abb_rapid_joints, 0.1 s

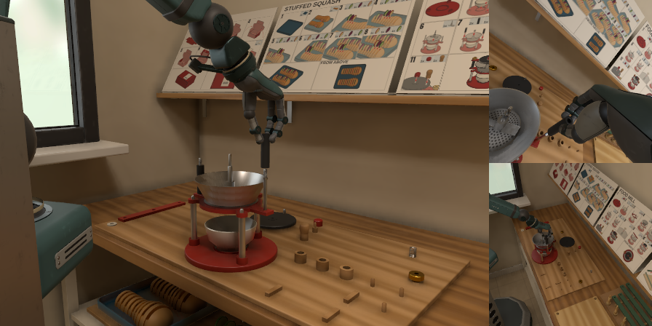R joints 54 -2 126 15 0, 349 -370 284, 4 -5 -100, 59 -81 7, 8, tips 15 34 124, 24 57 125, 6 57 125. Torso joints 650. Base. Camera -472 -365 382, 98 4 -18, 4 -100 0
MoveAbsJ [53.8,-1.5,125.9,14.9,0.0], vmax, fine, tool0;
g_MoveTo 8.1;
Set_thumb [15.2,33.9,123.8];
Set_index [24.1,57.1,125.4];
Set_middle [6.1,56.9,124.8];
Set_torso [649.9];
Set_base [0.0,0.0,0.0];

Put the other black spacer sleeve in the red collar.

MoveAbsJ [53.8,-0.8,126.5,13.4,0.0], vmax, fine, tool0;
g_MoveTo 0.0;
Set_thumb [16.5,47.9,119.5];
Set_index [22.2,47.9,122.0];
Set_middle [5.8,52.1,122.6];
